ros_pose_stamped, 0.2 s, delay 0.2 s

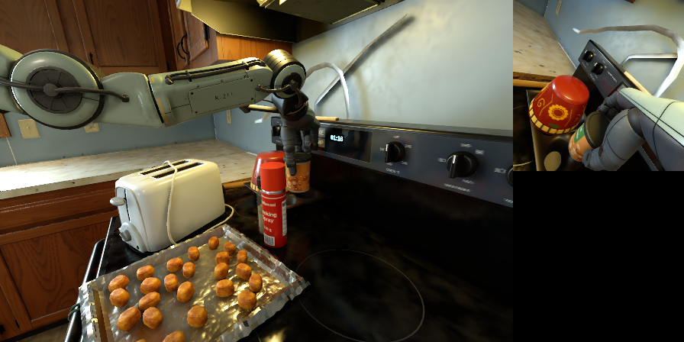R 642 608 156, 2 12 -99, 14 98 12, 61, tips 20 14 149, 31 95 150, 8 94 150, -13 50 69. Camera 750 -9 330, -33 89 -30, 94 33 -6
pose: {position: {x: 0.6419, y: 0.6081, z: 0.1561}, orientation: {x: 0.070, y: 0.996, z: 0.059, w: 0.006}}
gripper: {position: 0.0608}
thumb: {thumb_x: 0.0200, thumb_y: 0.0142, thumb_z: 0.1488}
index: {index_x: 0.0308, index_y: 0.0947, index_z: 0.1498}
middle: {middle_x: 0.0081, middle_y: 0.0936, middle_z: 0.1500}
ring: {ring_x: -0.0131, ring_y: 0.0500, ring_z: 0.0687}

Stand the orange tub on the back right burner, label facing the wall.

pose: {position: {x: 0.6439, y: 0.6050, z: 0.1605}, orientation: {x: 0.074, y: 0.995, z: 0.059, w: 0.006}}
gripper: {position: 0.0461}
thumb: {thumb_x: 0.0209, thumb_y: 0.0312, thumb_z: 0.1469}
index: {index_x: 0.0306, index_y: 0.0876, index_z: 0.1496}
middle: {middle_x: 0.0080, middle_y: 0.0856, middle_z: 0.1485}
ring: {ring_x: -0.0141, ring_y: 0.0520, ring_z: 0.0677}
